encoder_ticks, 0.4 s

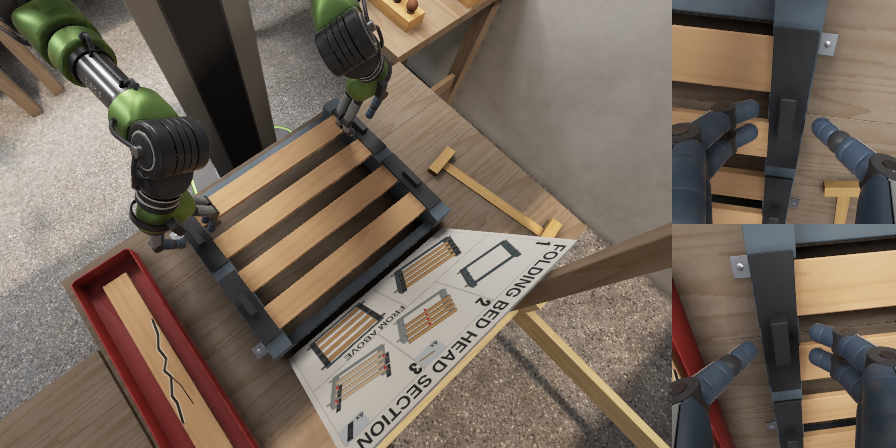R joints -20 -8 99 -36 -93 -86, 401 -159 95, -2 7 -100, -27 96 7, 44, tips 0 -32 145, 12 29 147, -12 29 146. L joints -10 -23 111 -33 -103 -68, 294 234 95, 2 -7 -100, -27 96 -7, 45, tips 0 33 145, 12 -29 147, -12 -30 147. Torso joints 770. Base. Camera 707 -34 724, -32 18 -93, 42 91 4
1816,1951,3179,1642,987,1064,44,0,-32,145,12,29,147,-12,29,146,1935,1790,3309,1673,872,1279,45,0,33,145,12,-29,147,-12,-30,147,770,0,0,2048

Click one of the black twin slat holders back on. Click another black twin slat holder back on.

1817,1951,3300,1633,889,991,90,0,-54,145,12,53,147,-12,53,146,1934,1785,3435,1651,772,1209,90,0,55,145,12,-53,147,-12,-53,147,770,0,0,2048
